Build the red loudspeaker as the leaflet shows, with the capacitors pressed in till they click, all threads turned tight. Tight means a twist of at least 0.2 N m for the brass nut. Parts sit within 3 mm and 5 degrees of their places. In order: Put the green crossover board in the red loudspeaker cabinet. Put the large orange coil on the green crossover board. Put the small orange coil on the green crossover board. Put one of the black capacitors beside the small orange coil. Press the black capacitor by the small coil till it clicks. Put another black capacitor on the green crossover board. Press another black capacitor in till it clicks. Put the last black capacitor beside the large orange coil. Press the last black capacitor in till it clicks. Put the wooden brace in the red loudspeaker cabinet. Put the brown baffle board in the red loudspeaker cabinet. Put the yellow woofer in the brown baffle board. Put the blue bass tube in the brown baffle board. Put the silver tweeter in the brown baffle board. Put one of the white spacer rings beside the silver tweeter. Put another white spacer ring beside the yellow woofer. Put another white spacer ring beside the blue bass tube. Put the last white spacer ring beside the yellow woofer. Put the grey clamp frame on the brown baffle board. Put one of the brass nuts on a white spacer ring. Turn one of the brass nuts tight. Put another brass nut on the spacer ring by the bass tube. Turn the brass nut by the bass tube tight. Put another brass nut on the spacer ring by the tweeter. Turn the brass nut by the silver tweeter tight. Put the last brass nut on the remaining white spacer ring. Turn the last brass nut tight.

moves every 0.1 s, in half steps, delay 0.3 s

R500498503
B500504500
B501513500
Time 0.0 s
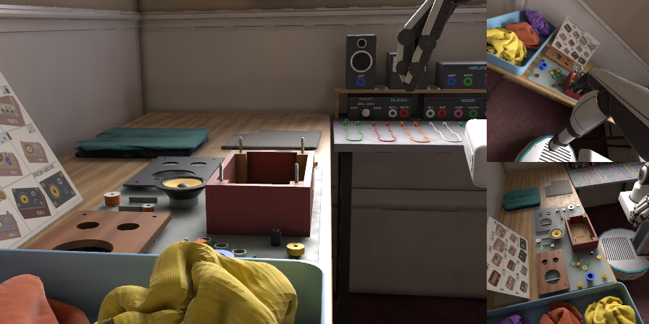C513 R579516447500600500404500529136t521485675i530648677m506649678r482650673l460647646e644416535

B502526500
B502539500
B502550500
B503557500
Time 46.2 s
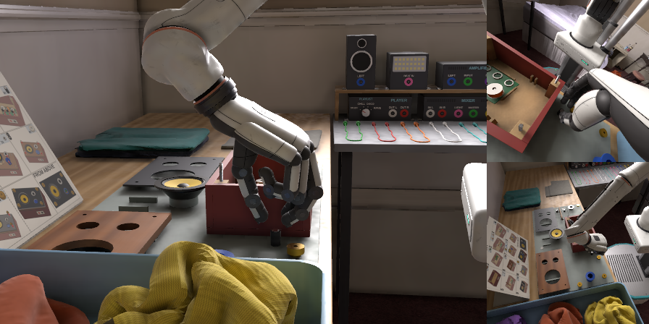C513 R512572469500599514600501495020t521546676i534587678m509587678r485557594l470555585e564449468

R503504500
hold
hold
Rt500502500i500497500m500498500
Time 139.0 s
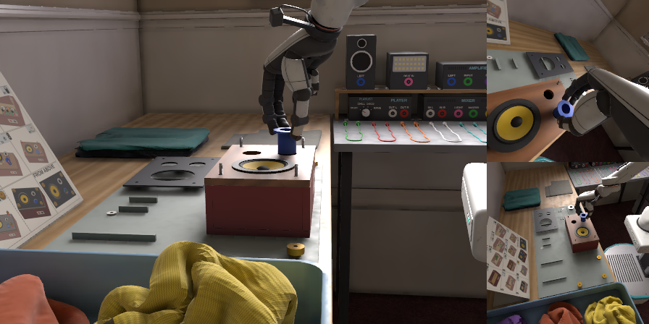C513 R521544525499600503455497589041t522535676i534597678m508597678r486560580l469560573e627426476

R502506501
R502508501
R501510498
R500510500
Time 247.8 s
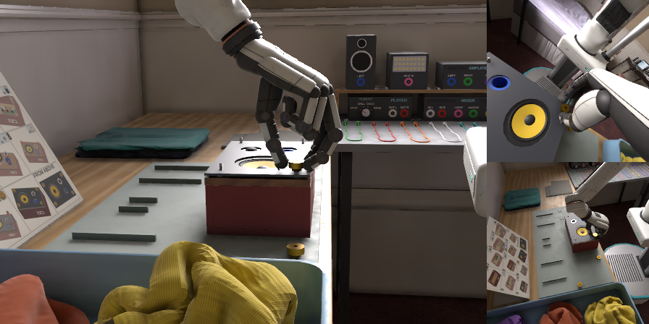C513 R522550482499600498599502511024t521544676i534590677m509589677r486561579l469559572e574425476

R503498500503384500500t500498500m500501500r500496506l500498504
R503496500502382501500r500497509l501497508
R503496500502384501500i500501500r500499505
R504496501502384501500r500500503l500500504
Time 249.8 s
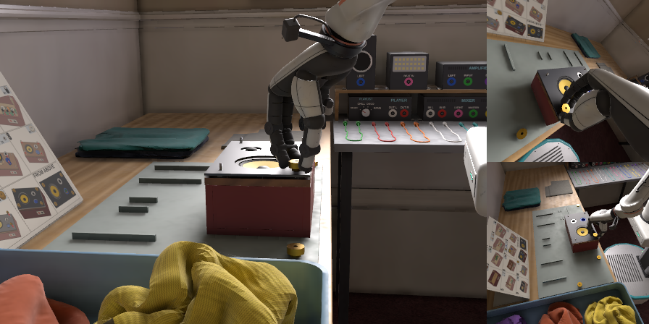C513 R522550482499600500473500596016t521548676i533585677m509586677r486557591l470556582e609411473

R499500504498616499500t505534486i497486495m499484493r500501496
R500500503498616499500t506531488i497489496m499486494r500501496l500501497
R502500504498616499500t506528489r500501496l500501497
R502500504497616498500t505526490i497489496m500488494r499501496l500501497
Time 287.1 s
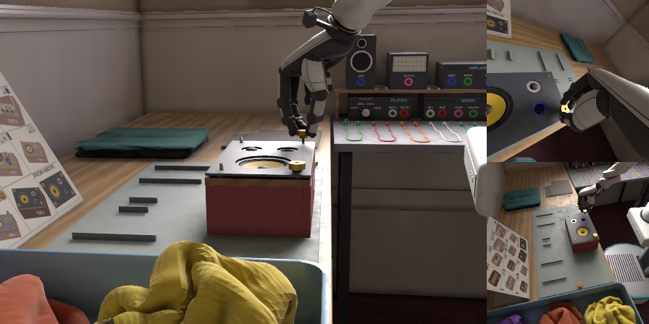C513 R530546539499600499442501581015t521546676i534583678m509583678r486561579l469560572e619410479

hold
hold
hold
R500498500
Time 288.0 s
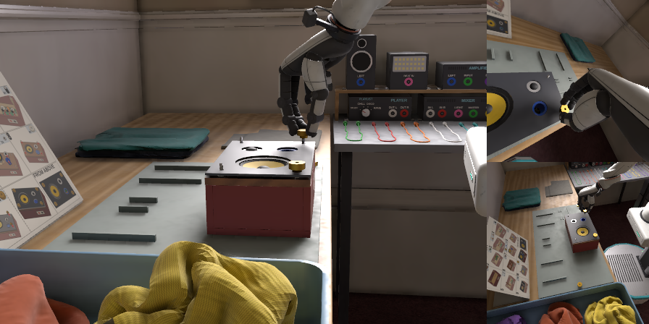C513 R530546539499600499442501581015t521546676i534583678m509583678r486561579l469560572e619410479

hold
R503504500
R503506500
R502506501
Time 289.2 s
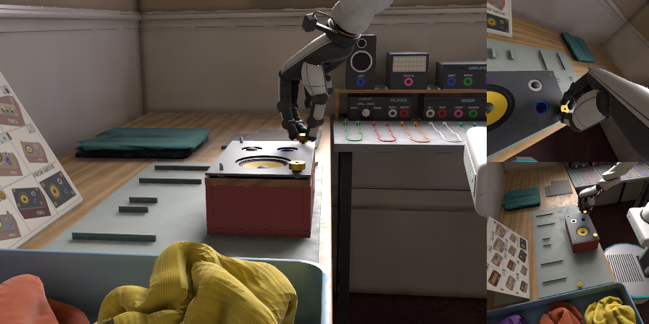C513 R530548539499600499442501581015t521546676i534584678m509583678r486561579l469560572e618410480

R503498500500506500500
R503498500500536500500
R501500498503568500500
R501500498504586498500
R501498498501596498500
R500500500500602497500
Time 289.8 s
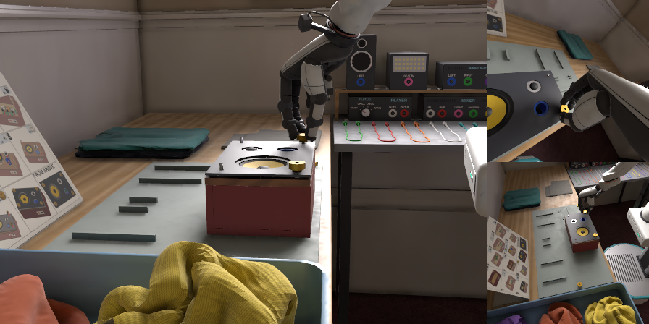C513 R530548538499600499458501591015t521546676i534584678m509583678r486561579l469560572e614410481

R500500500500604497500
R500500500498606499500
R499500502498608499500
R499500502497608498500
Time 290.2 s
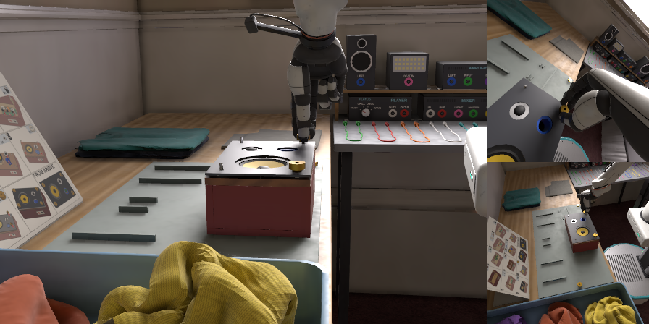C513 R530548538498600501531500595015t521546676i534583678m509583678r486561579l469560572e596414484

R499500502496606499500
R500500503497608500500
R500500503497608500500
R499500504497606500500
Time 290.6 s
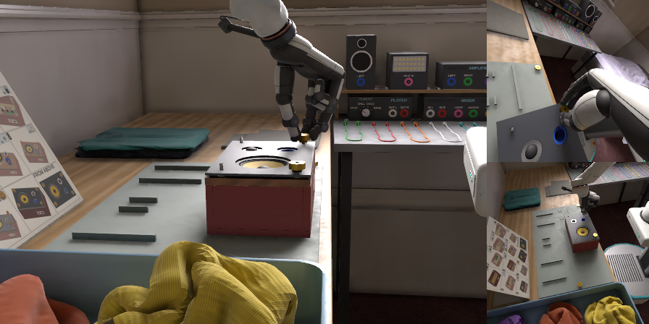C513 R530549538499600501594501533015t520547676i534584678m509583678r486561579l469560572e579423493

R499500504499606502500
R500500503499608502500
R502498504498608503500
R502498504498586503500
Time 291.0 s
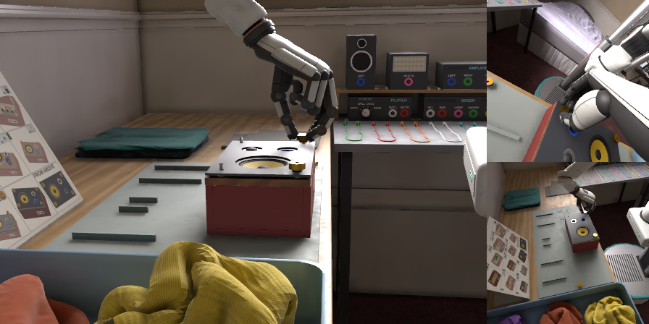C513 R530549539500600501588500453015t520547676i534584678m509583678r486561579l469560572e574430505

R502498504499544504500t503513496i498490496m500495498
R500498503499512504500
hold
hold
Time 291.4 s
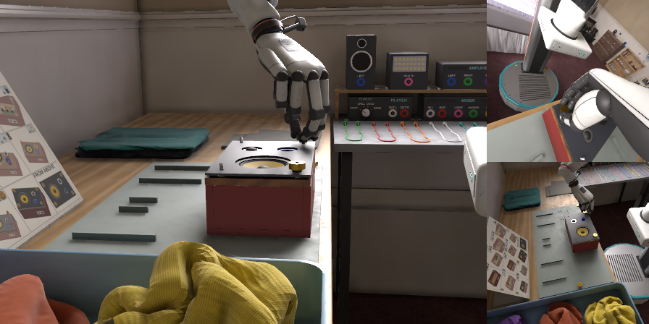C513 R530549539501600500547500412015t520547676i534584678m509583678r486561579l469560572e579430512

R502500501502496501500t502507498i499494498m500497499
R502502501502494501500t500501500i500499500m500499500
R500504503500490503500t500499500i500501500m500501500
R500506503500480503500t500499500i500502500m500502500
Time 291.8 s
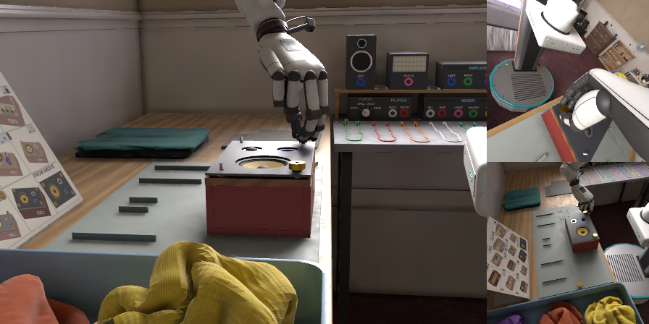C513 R530549539500600500545500411015t521547676i534584678m509584678r486561579l469560572e579430512

R502506501502448501500t500498500i499502500m500502500
R502502501502412501500t500497500i499502500m500502500
R500500500501396498500t500497500i500503500m500503500
R501500498501392498500t500499500i500502499
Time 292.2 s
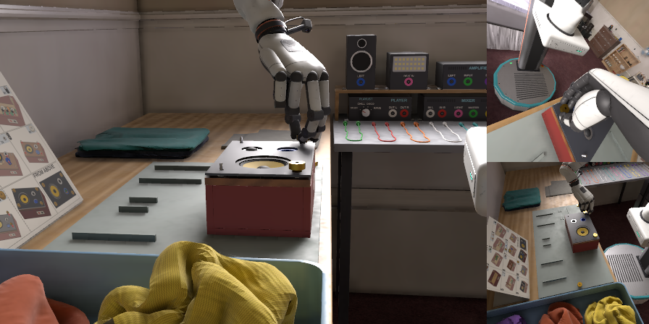C513 R530550539498600500557501418019t521545676i534587679m509586678r486561579l469560572e577430510

R501500498503392500500m500502499
R504498498503394500500i500501500r500499501l500499501
R504496498503394500500
R501498498503392500500m500501500r500498506l501497504
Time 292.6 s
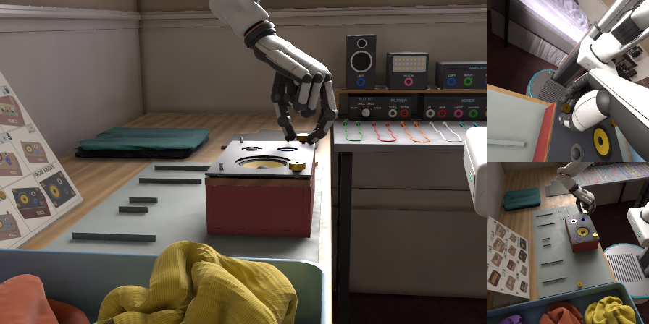C513 R530550539498600499600502491025t521543676i534590678m509589678r486561579l469560572e575428500

R501498498503392500500r500499505l501499503
R503498500503394500500t501499500r500498510l501498507
R504496498503394500500l501499506
R504496498502396501500r500499506l500500504
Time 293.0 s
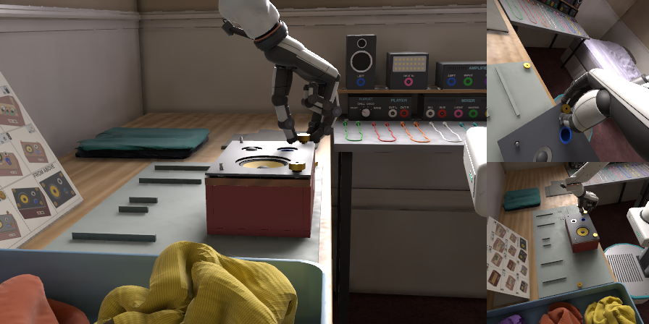C513 R530550539499600498581502558026t521543676i534590678m509590678r486559583l469557575e585419489

R504498498502398501500l501500502
R506498499502398501500r500500502l501500502
R504498498500402503500
R504498498500408503500l500499502
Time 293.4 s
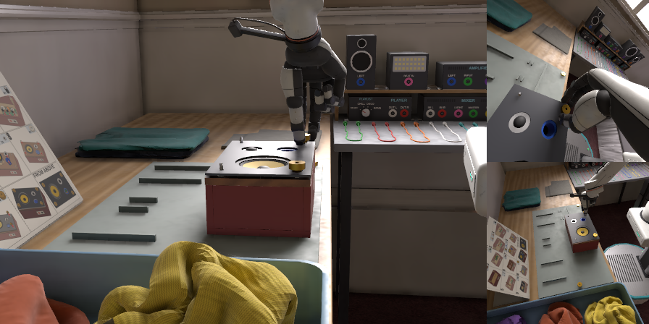C513 R530550539500600499505501600027t522542676i534590678m509591678r486557592l469556582e603412483

R504498498500432503500
R505498496500470503500
hold
R502498501r500500501
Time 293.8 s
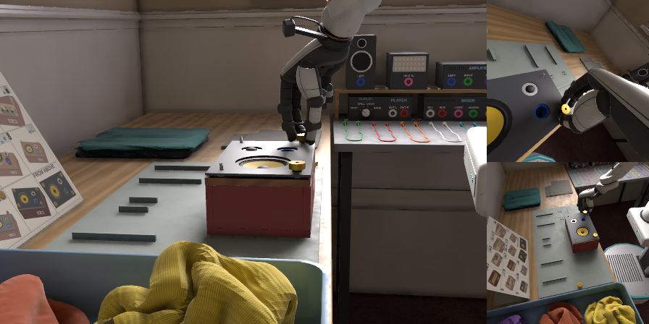C513 R530550539501600500446501584027t522542676i534590678m509591678r486557593l470556584e616410481

Rt500499501i500499500
Rt500504501i500494500m500495500
R500498500500504500500t500504500
Rt500506500m500495500
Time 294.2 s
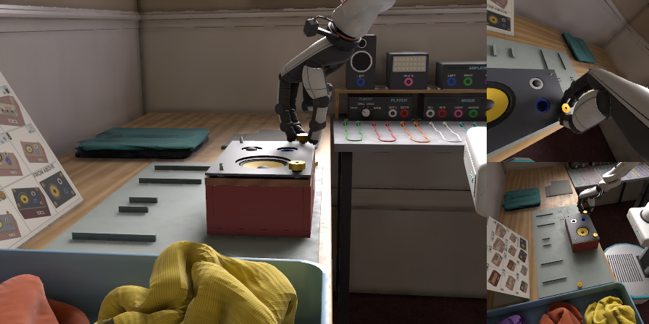C513 R530550538500600500441500581027t522542676i534590678m509591678r486557594l469555584e617410480

R500498500500504500500t500505499i499498499m500500499r500500499
R502498501500508500500t501511497i499495498m500498498r500500496l501501497
R502500501500512500500t501508497i499496498l501501496
R500500500500534500500t500508498i499494499m500497500r500500496
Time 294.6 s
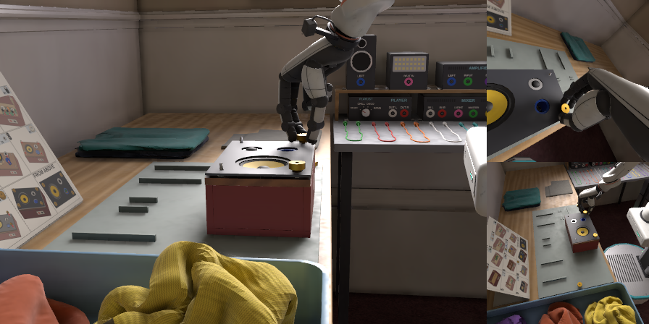C513 R530549538500600500443500582019t522545677i534586679m509586678r486557594l469555584e617410480

R499498502500566500500t501511497i499492498m500496499r500500496l501501496
R499498502500588500500t502518495i498490497m500494498r500500496
R499500502500598500500t503519494r500501496l501501497
R499498502500604497500i498491497r500501496l500501497
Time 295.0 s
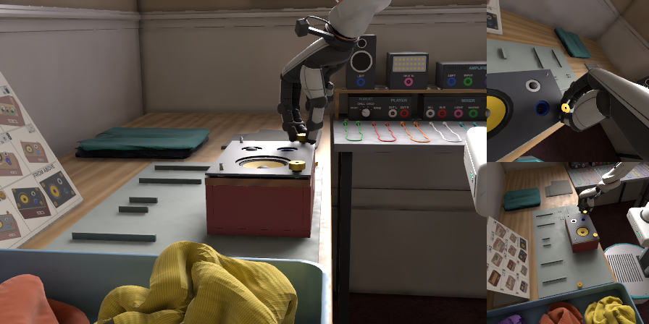C513 R530549538499600500468500595017t521546676i534585678m509584677r486557589l470556580e613411481

R499498502500606497500t503518495r500501496l500501497
R499500502498606499500t503516496i499493498m500497499r499501496l500501497
R499500502498606499500t504515496r499501497l500501497
R500500503498606499500t504513496i499494498m500497499r499501497
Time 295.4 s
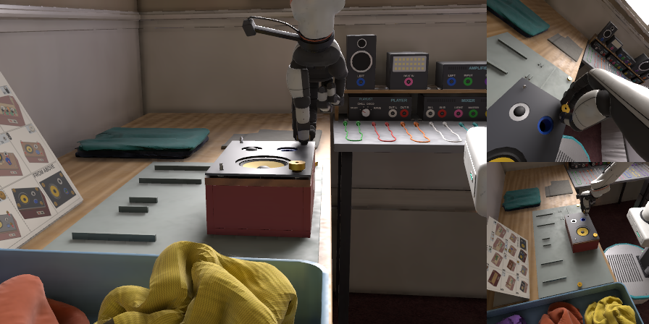C513 R530550538499600500543500590015t520546676i534584678m509583676r486558584l470558575e595415485

R499500504498604499500t504510497i498495498m500498499r500502498
R499500504497604500500t504509498i498496499m500499500l500501499
R499498504497604500500r500502499
R501498506497606500500t504511497i499493498m500497499
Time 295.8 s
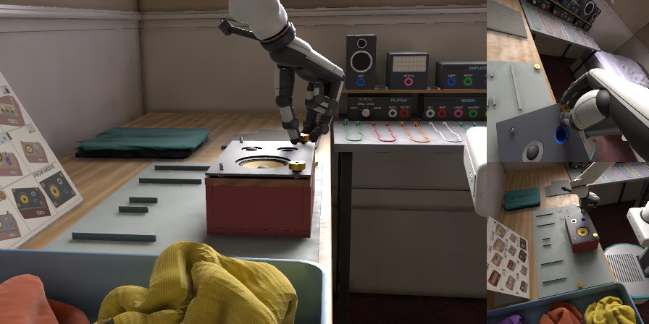C513 R530550538499600501595501531016t520547676i534584678m509584677r486559580l469559573e579424493

R502500504497606500500t503510498
R502500504499606502500t502508498i499494498
R502500504498604503500m500497499
R504500505498588503500t502507498m500498499
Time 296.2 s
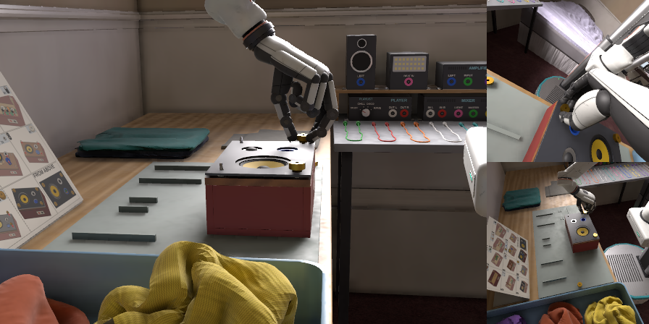C513 R530550539500600501593501462016t521547676i534585678m509584677r486561579l469560572e574430505

R502498504499548502500t502506498i499495498
R503498502500514503500l501499501
Ri499494499m500497499
Rt502508498i498493498m500496498
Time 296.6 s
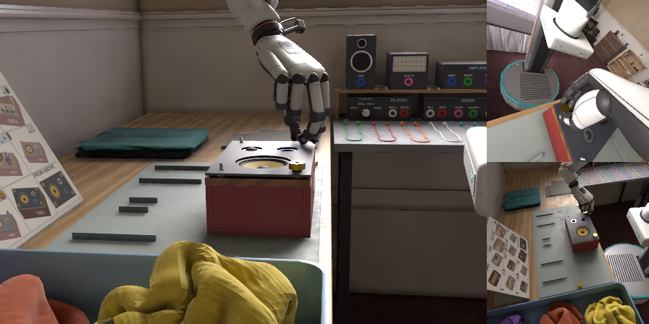C513 R530550539500600501547500412016t521547676i534586678m509585677r486561579l469560572e579430512

Rt501505499i499496499m500497499
R502498501499498502500t500501500i500499499m500499500l500501500
R502498501499494502500t500499500i500501500m500501500
R503498500500490500500t500498500i500502500m500502500
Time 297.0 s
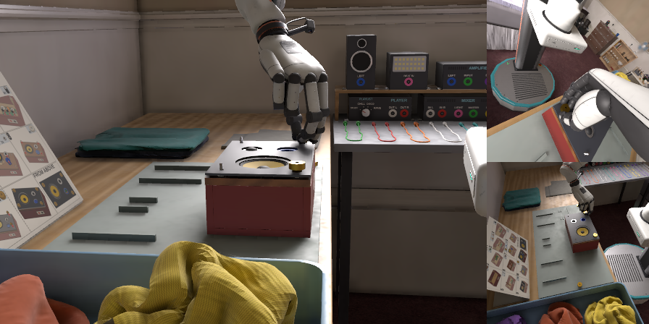C513 R530550539499600501545501411016t522547676i534586678m509585677r486561580l469559573e579430512

R503498500500472500500t500498500i500502500m500503500
R503500500502436501500t500497500i500503500m500503500
R501500498502406501500t500498500
R500500497501396498500
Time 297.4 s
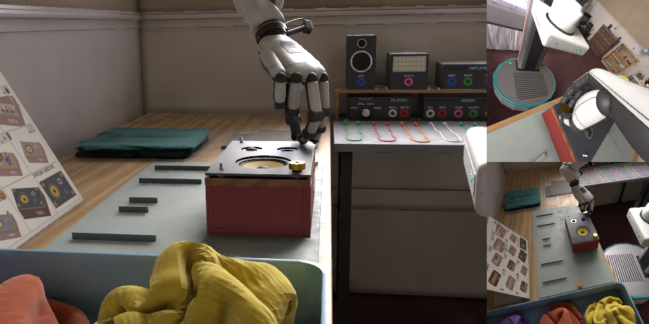C513 R530550539499600500555501417021t521545676i534588678m509587677r486561579l469560572e578430511

R501498498502394497500r500498503l500499502
R501498498503394500500m500501500r500496505l501497507
R502498497503394500500t500499500r500497509l501498505
R502498497503394500500l502496505
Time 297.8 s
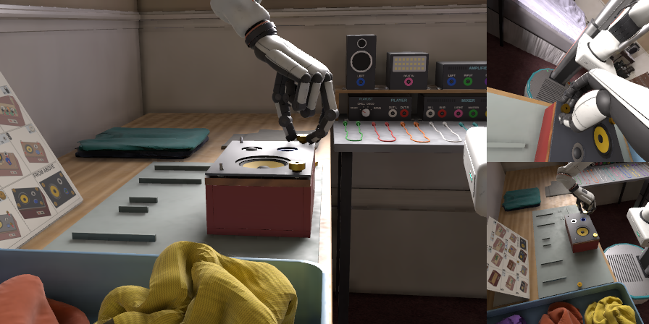C513 R530550539498600499597501477025t521543676i534590679m509589677r486560580l468560573e575429502

R501498498503394500500r500500504l501498505
R503498500503394500500r500500503l501499505
R504498498503394500500r500500503
R504496498503394500500i499500499r500500503l500500502
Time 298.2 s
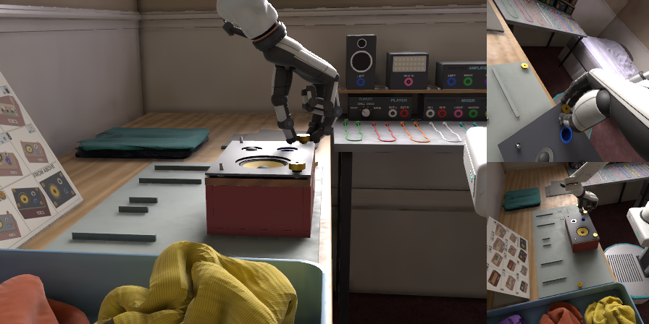C513 R530550539499600499578502562026t521543676i534590679m509590677r486557589l470555581e583421491

R504496498502394501500r500500503
R504498498502398501500m500501501
R504498498500402503500
R504498498500406503500
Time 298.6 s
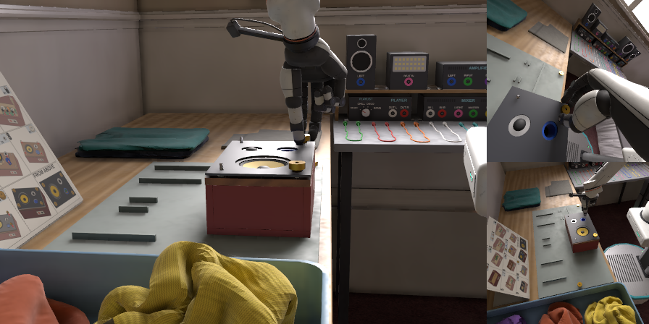C513 R530550539500600499508501600026t521542676i533590678m509590677r486557593l469555584e600413484

R506498499500414503500
R504498498500442503500
R504498498
hold
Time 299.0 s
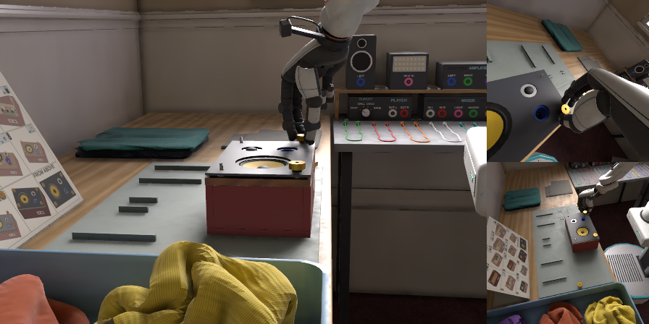C513 R530550539501600500449500586027t521542676i533590678m509591678r486557594l469555584e615410481

Rl501500501
Rt500501500m500498499
Rt500505500i500497500m500494499
R500500500500502500500m500495500
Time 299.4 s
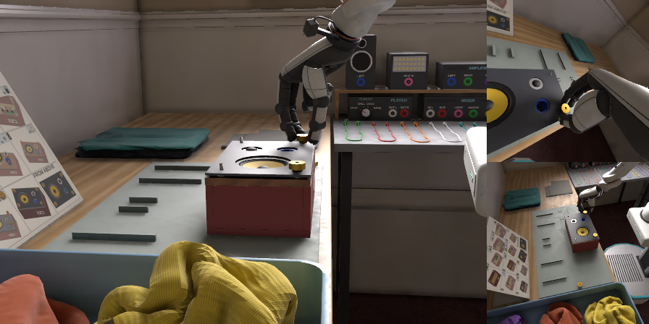C513 R531549538500600500441500581027t521542676i533590678m509591678r486557594l470555585e617410480

R500500500500504500500t500504500i500497500m500496500
R500498500500506500500t500499500i500500501m500501500
R500498500500508500500t501512497i499496499m500495498r500500498l500500498
R500500500500514500500t503527491i498488496m499489495r500500496l500500496
R500500500500540500500t504536486i498484494m499484493r500500496l501500496
